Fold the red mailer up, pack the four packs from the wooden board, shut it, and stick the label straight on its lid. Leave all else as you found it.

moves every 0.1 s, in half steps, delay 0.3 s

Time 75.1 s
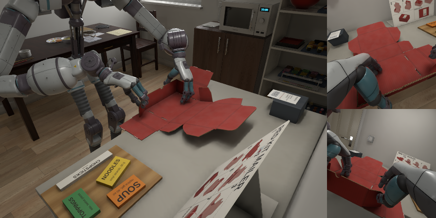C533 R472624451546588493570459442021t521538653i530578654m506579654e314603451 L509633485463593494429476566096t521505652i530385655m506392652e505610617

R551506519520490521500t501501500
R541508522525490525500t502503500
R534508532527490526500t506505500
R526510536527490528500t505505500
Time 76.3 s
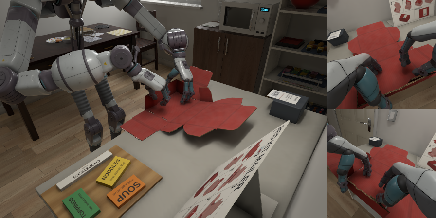C533 R489626464512594532588505454022t523538653i530580655m506581655e347595437 L509633485463593494429476566096t522505652i530385655m506392652e505610617

R485498468478508478500
R478498470478510478500t499498500
R473498472478510476500
R470500476478508476500t499500500
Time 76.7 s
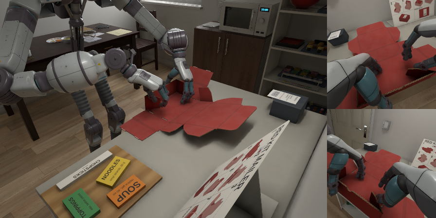C533 R489625457525595520585488449024t523536653i530580655m506581655e340597439 L509633485463593494429476566096t522505652i530385655m506392652e505610617

R478500484484504484500
hold
hold
R503504497500502500500
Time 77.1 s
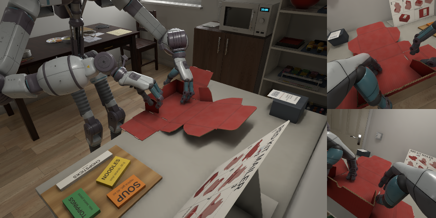C533 R484624451541591503578467448026t522535653i530581655m506581655e328600444 L509633485463593494429476566096t522505652i530385655m506392652e505610617

hold
R501504496500500500500
R503504497
R502502494t500499500i500501500m500501500
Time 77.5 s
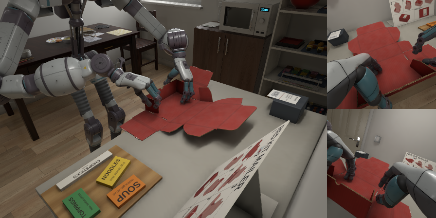C533 R483624450543590500577463448025t522535653i530580655m506581655e325601445 L509633485463593494429476566096t522505652i530385655m506392652e505610617

R485494470504498501500t500496500i500504500m500504500e479468481
R463486433507498504500t500492500i500508500m500508500e456434460
R473488403518494510500t500490500i500510500m500510500
R503500394529490516500t500489500i500511500m500511500
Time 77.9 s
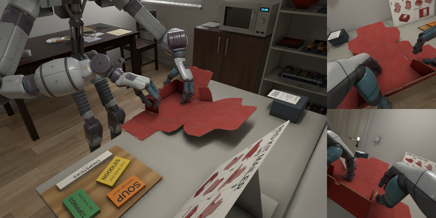C533 R483624450544590500577463448025t522535653i530581655m506581655e325601445 L509633485463593494429476566096t522505652i530385655m506392652e505610617

R532504388534488517500t500489500i500511500m500511500
R542506390536488518500
R545506388536490518500
R544508390536490518500
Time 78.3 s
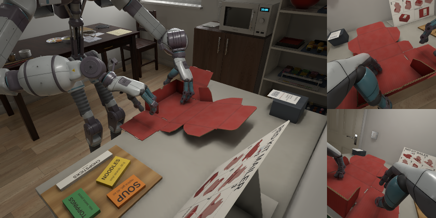C533 R478622435538592511581473448046t521525653i530591655m506591655e321586436 L509633485463593494429476566096t521504652i530385655m506391652e505610617

R553514402534490517500
R564522414532488517500
R568530432530490516500
R568532446527492515500
